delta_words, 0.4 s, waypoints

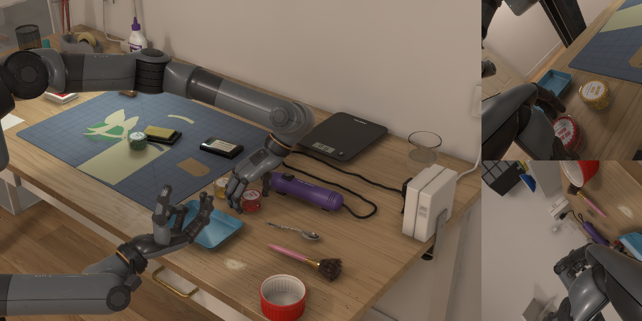R -126 729 1035, 35 -83 45, 73 54 42, 73, tips 17 2 124, 28 91 124, 6 92 125, -13 40 67. L -11 916 1296, -3 100 7, 90 0 43, 64, tips 17 -7 124, 27 -87 125, 6 -87 125, -16 -87 121. Camera 1710, -2 53 85, 100 3 0

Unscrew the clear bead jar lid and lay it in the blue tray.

R up 1 near 1 tipaway 0 open 1t500500500i500500500m500500500r500500500 L up 1 tipaway 0 close 13t500494500i500505500m500508500r500508500
